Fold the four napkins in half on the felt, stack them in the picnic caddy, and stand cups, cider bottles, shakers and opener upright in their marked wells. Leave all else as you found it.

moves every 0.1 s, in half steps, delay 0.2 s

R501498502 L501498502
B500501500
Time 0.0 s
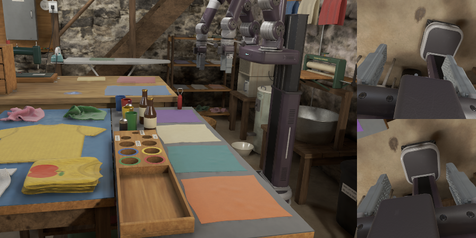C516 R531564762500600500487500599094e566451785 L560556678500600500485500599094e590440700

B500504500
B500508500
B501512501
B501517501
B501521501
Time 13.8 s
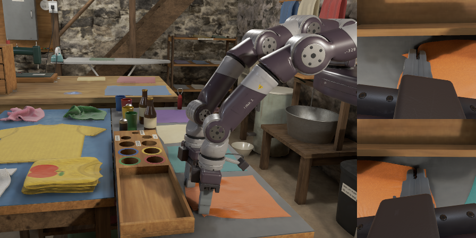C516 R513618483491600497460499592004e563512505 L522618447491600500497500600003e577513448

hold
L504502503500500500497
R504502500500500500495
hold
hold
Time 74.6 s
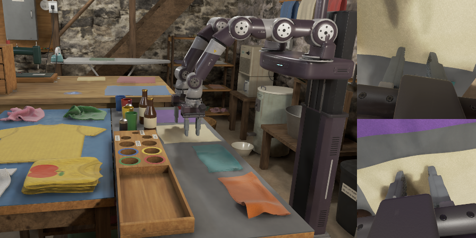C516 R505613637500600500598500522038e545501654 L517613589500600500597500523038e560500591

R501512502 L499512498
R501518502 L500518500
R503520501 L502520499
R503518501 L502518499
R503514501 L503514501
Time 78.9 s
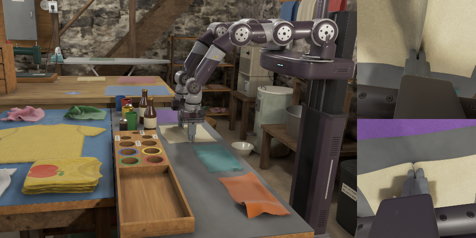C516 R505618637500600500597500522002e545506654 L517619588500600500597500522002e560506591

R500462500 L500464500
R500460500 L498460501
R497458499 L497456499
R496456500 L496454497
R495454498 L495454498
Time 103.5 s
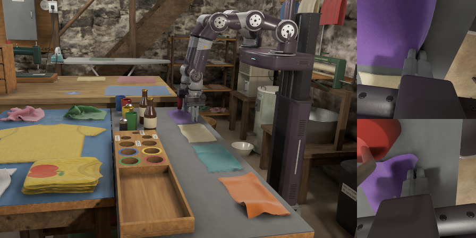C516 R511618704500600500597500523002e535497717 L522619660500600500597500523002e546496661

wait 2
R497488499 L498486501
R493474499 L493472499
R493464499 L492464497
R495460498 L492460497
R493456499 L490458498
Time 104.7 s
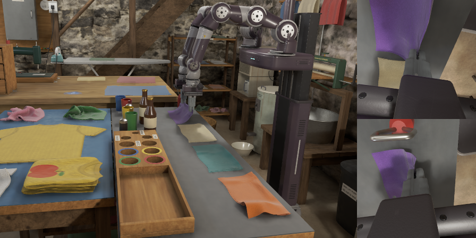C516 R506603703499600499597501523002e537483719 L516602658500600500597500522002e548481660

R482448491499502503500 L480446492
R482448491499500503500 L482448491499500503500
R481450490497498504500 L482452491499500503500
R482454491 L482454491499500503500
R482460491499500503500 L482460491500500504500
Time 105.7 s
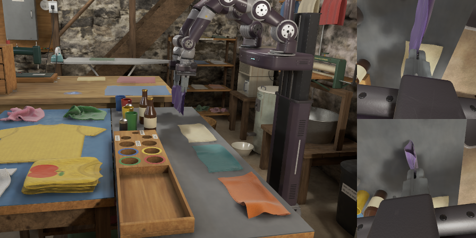C516 R496578698494600497597506523002e541469721 L506578654493600499597507522002e554466658

hold
hold
hold
hold
hold
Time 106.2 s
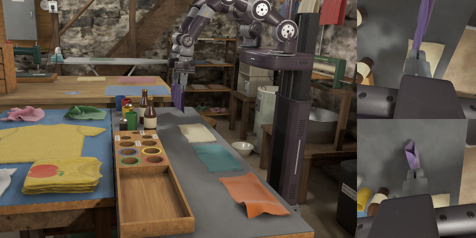C516 R495577698494600497597506523002e541469721 L505577653494600499597506522002e554466658

R503498501
hold
hold
hold
hold
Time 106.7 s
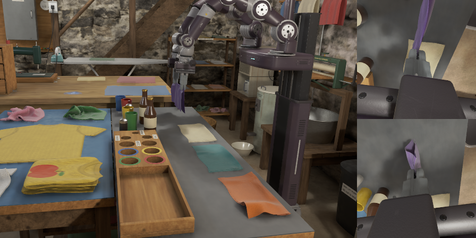C516 R495577698494600497597506523002e541468721 L505577653494600499597506522002e554466657

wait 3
B500502500
B501507500
B502512500
B503517500
B504523500
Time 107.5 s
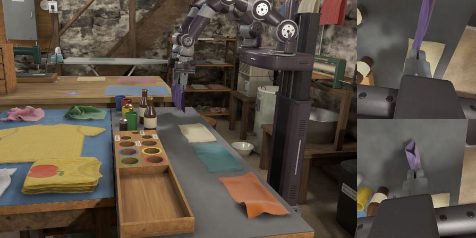C516 R495577696494600497597507523002e541468719 L505577651494600499597507522002e554466655

B505528500
B505533500
B506538500
B507542500
B507546500
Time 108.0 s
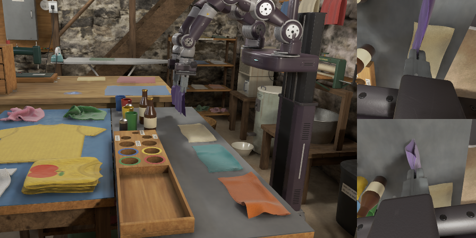C516 R496577679494600497597506523002e542468702 L506577634494600499597506522002e555466638

B508550500
B509554500
B509557500
B509561500
B510564500
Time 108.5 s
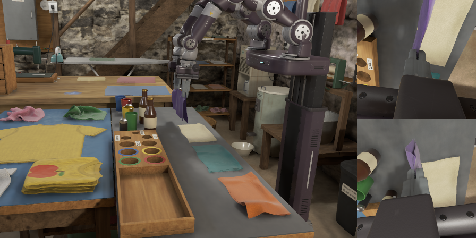C516 R498577650494600497597506523002e544469673 L508577606494600499597506522002e557466610

R504498498 B511566500
B511568500
B511569500
B512571500
B512572499
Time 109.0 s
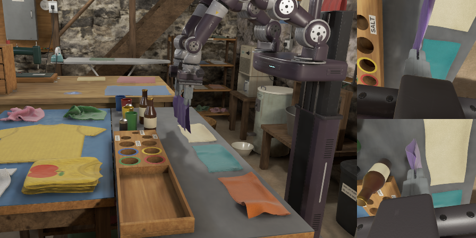C516 R501577613494600497597506523002e546469636 L511577568494600499597506522002e560466572

B511572499
B511572500
B511571500
B511570500
B511569500
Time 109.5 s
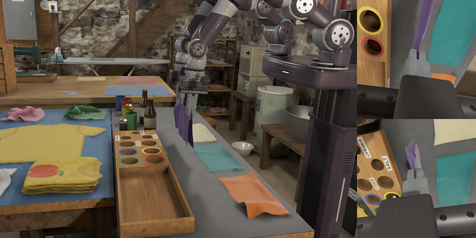C516 R504577572494600497597506522002e549468596 L513577528494600499597506522002e562466532

R502498504498500501500 B511569500
B511566500
B511563500
B510561500
B509558500
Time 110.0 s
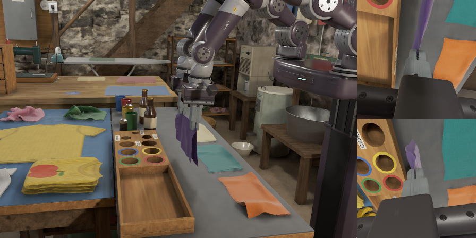C516 R506577535494600497597507522002e551468559 L516577490494600499597506522002e564466495

B509554500
B508550500
B507547500
B507543500
B506538500
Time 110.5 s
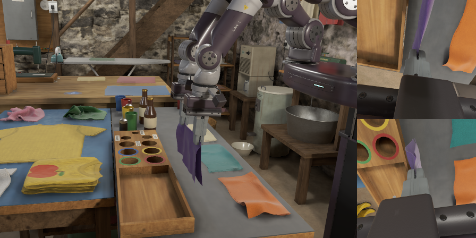C516 R508577505494600497597507522002e553468529 L518577461494600499597506522002e566466465

B505533500
B504528500
B504523500
B503518500
B502512500
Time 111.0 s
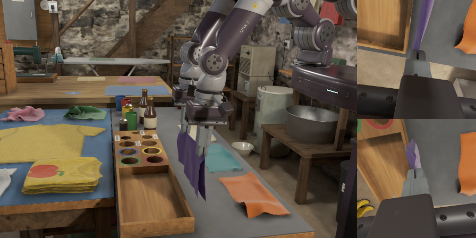C516 R509577488494600497597507522002e554468511 L519577443494600499597506522002e567466447

B501507500
R502498504
hold
hold
hold
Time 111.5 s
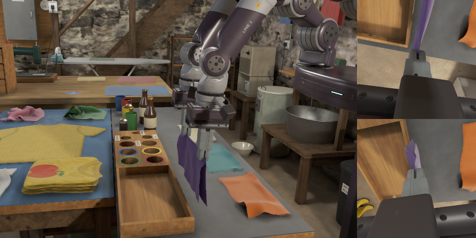C516 R509577484494600496597507522002e555468508 L519577439494600499597506522002e568466444

hold
hold
hold
hold
hold
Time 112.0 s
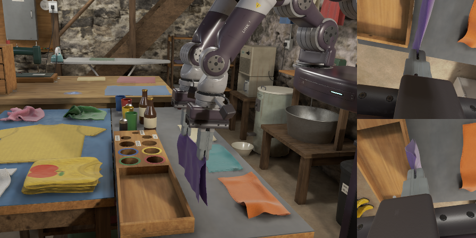C516 R509577484494600496597507522002e555468508 L519577440494600499597506522002e568466444

R488498499500500504500 L488498499500500504500
R473498496499500507500 L476498497497500508500
R468498494498500510500 L468498494497500511500
R466500495498500513500 L466500495497500511500
R463500494498500513500 L463498494498500513500
R459498495498500513500 L459498495498500513500
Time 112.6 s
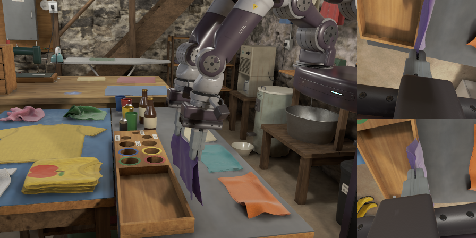C516 R502577483487599495597514522002e553470508 L512577438487599497597513522002e567468444

R456498494498500514500 L456498494496498513500
R452498491498500517500 L452498491497498515500
R450500490498500517500 L451500492498500517500
R448500491498500514500 L450500490497500515500
R448502491498500514500 L450502490496500513500
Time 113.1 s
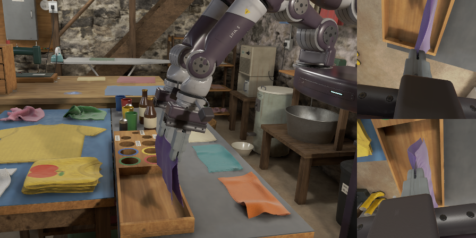C516 R489577481474596494594526522002e551476507 L499577436475597495594526522002e564473443

R448504491498502513500 L450506490496500513500
R452508491497502511500 L450508490498500513500
R455510492498500513500 L452508491498500513500
R459510490498498513500 L459510490498500513500
R461510491497500511500 L462510493498500510500
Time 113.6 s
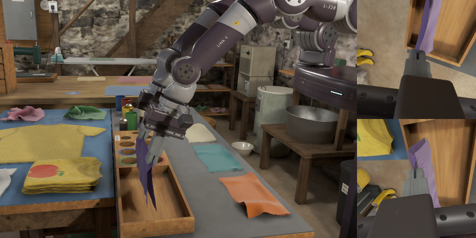C516 R475580478464593492591537521002e547486507 L485579433464593492591537521002e561483443

R466510491497500508500 L465510493497500508500
R469510492497500508500 L469510493497500508500
R472510494497500508500 L474510493497500508500
R478510496499500507500 L477510494499500507500
R492514497 L489514497
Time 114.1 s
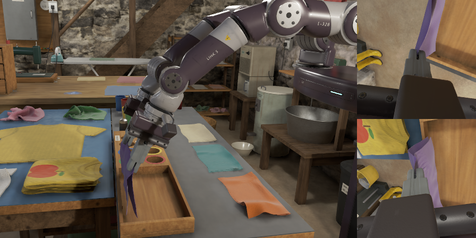C516 R464583475457590490588544520002e545498507 L475583431458590490588544520002e559494442

R506518499 L504516500499500503500
R513518502 L513516504
R516516505 L518518504500500500500
R521518505499500498500 L518518504501500497500
R522518504500500496500 L521518505
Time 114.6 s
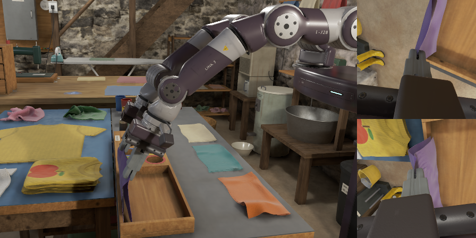C516 R465588475456589490587545520002e545501506 L475588431456589490587545520002e558497442

R526518507 L526518507501500497500
R529520508502500495500 L531520507502500495500
R531520508502500495500 L531522508502500495500
R533524507502500495500 L531524508500500496500
R532524506 L531524507500500496500
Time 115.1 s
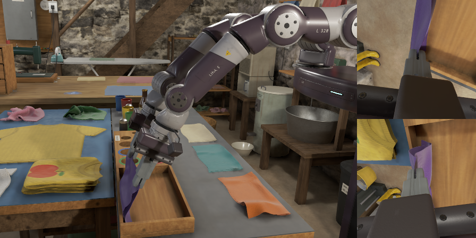C516 R471594477460591491589541520002e545500506 L482594432460591491589541521002e559497442

R531526508500500496500 L532524506502500495500
R531526508500500496500 L533526507
R531526508502500495500 L531526507501500497500
R531524507 L531526508500500496500
R531524507501500497500 L531524507500500496500
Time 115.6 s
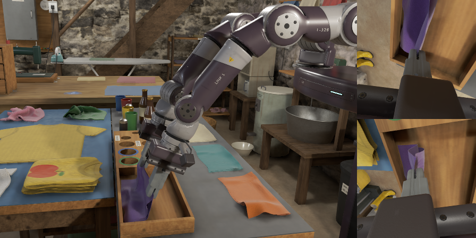C516 R479602479464593492590537521002e546501506 L490602434463593492590538521002e559498443

R529522508501500497500 L528522506501500497500
R527520508500500496500 L528520506501500497500
R526520507 L526518507501500497500
R525518505499498498500 L524518508
R522516504499498498500 L523516506502500499500
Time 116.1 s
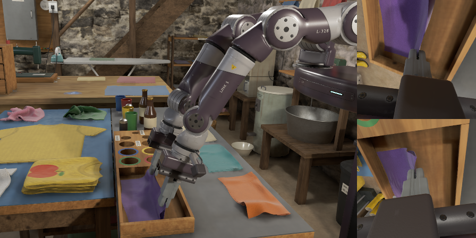C516 R486609480467594492592534521002e547502505 L497608436466594492591535521002e559499443

R522514507 L522514504502500499500
R521512505499500498500 L522514504501500497500
R520512503 L519512506501500497500
L511506503
R505500502
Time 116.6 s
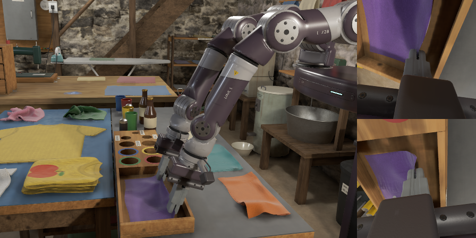C516 R491613481468594491592533521002e547503505 L502613437468594493592533522002e559501444

hold
hold
R503496501500500500510 L505494502500500500510
R505492502500500500514 L508492503500500500514
R508490503 L508492503
R508488503 L505488502
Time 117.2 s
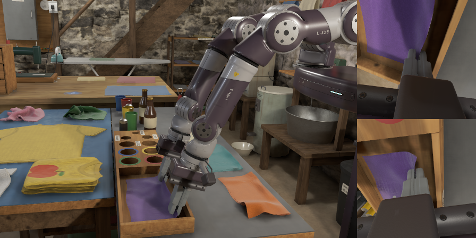C516 R492613482468594491592533521002e548502505 L502613437468595494592533522016e559500444

R507476501497500495500 L507476501503502496500
R510466502497498490500 L513466502505502493500
R515466503498498488500 L516464505506500490500
R518468504500500487508 L519468506505500488507
R526468507503500485500 L524470508504500487500
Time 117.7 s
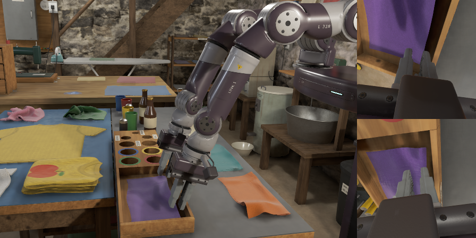C516 R494607482473596490593529522016e547495506 L504607437471596496593529521016e559493443

R534470509507500483505 L533470507502500483506
R544472511509502482500 L543470509501500481500
R551472512509502482507 L551472512501500479507
R557478513509500482500 L557478513501500477500
R557484513509500482500 L558484512502500478500
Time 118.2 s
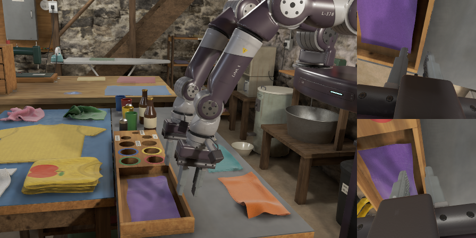C516 R503600484488599494597513522036e549486506 L513599440486599499597514522036e561484443

R536492508507500487500 L538492507500500487500
R513496502 L513496502
hold
hold
R529498508501500497500 L528498506501500497500
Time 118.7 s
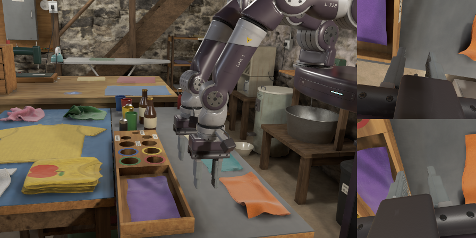C516 R512597486498600499597502522036e550483505 L522597442498600500597502522036e562481444

R556498511501502497500 L555498510501498497500
R566498515 L569500511
R569500516 L572500512
R571502515 L572502512
R571504515501502497500 L569504511
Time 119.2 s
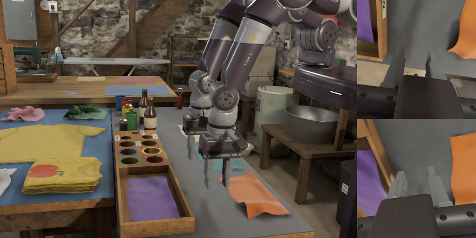C516 R523597489499600500598501522036e553478505 L533597444499600500597501523036e564476446

R569506516 L571506510
R568506514500500500500 L572508512
R568508514500498500500 L567508512
R566508513 L566508510
R560508511 L561508509
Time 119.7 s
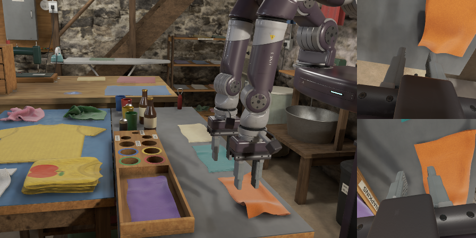C516 R542599493499600500598501521036e558474502 L552599447499600500597501523036e567473448

R556508511 L555508510
R549510512500498500500 L550510510
R545512513 L548512509
R544516511e497516477 L543516509e502508504
R539520509 L540520508
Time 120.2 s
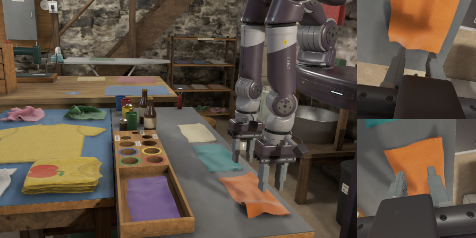C516 R557602496500600500597500522036e562476499 L568602449499600500597501523036e567475450

R536524508 L536524508
R533526507 L531526508
R531526508 L531526508
R529524508 L529524508
R518514504 L518514504
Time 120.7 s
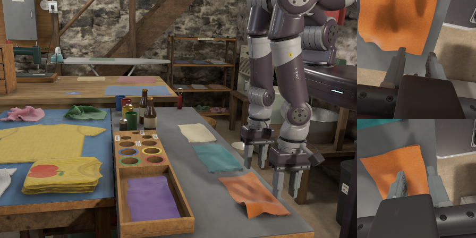C516 R567609498500600500597500522036e562483493 L577609452499600500597501523036e567483453

L507502501502502499500
Le486502498
L501498502500500500500
hold
hold
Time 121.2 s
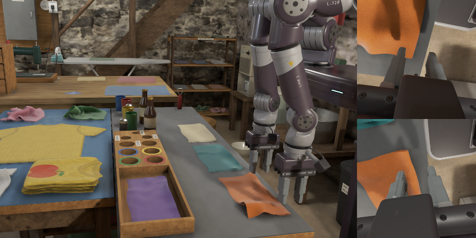C516 R570611499500600500597500522036e563485492 L580611452500600500597500522036e566486454

R499502503 L501502502
R497508504 L499508503
R496510505 L496510505
R497512506 L496512505
R498514505 L498514505
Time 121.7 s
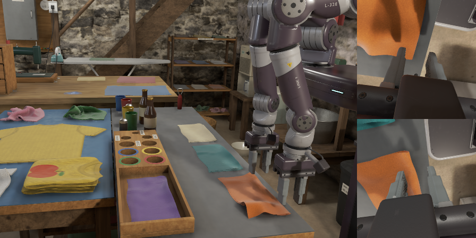C516 R569613499500600500597500522036e562487493 L580613453500600500597500523036e565487455

R499514503 L500514504
R501516502 L499516503
R501518502 L500518500
R500514500 L502514499
R500508500 L500506500
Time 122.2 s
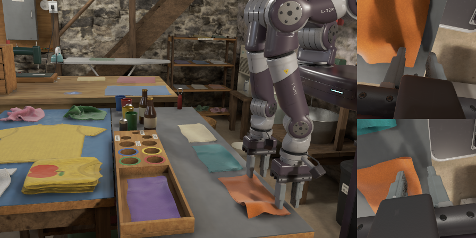C516 R568617500500600500597500522036e560492493 L579617454500600500597500522036e565492455

R496502500 L496502500
R490500498 L490500498
R490500498 L490500498
R492500497500500500495 L493500499500500500495
R495500498 L493500499
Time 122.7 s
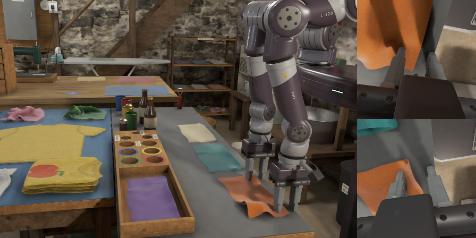C516 R567619500500600500597500522036e560492494 L577619453500600500597500523036e564493455

R495500498500500500489 L495500498500500500494
R495500498 L495500498
R496500500500500500494 L496500500500500500494
R496500500 L496500500
R495500498500500500494 L496500500500500500494
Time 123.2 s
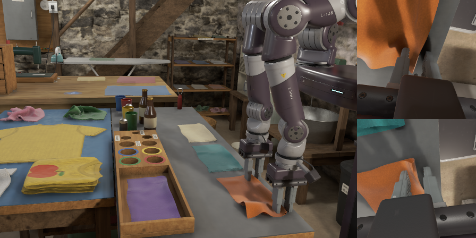C516 R565619499500600500597500522019e559492494 L576619453500600500597500523019e564493454

R493500499 L493500499
R495500498500500500494 L493500499500500500494
R495502498500500500494 L495500498500500500494
R495500498498500501505 L496500500500500500504
L497500499
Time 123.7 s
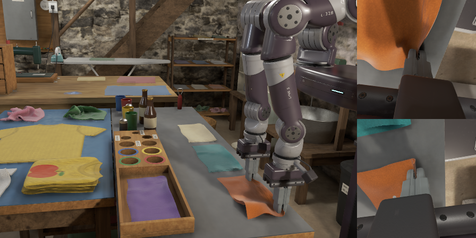C516 R563619499500600500597500522003e558492495 L574619452500600500597500523004e564492453

R498502501500500500497
hold
L501500502500500500495
hold
hold
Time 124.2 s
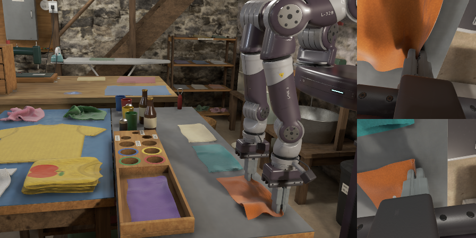C516 R562619499500600500597500522002e558492495 L573619452500600500597500523006e564492453

hold
hold
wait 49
R497486499 L496484500
R492470497 L490468498
R489462497 L489462497
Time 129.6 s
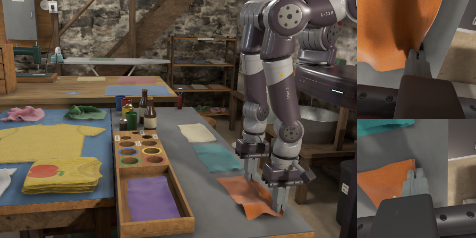C516 R562618499500600500597500522002e558491495 L573618452500600500597500523002e564491453

R490460498 L489462497
R486460498 L487460498
R483458498 L485458497
R480456497 L480456497
R479452495 L478454496
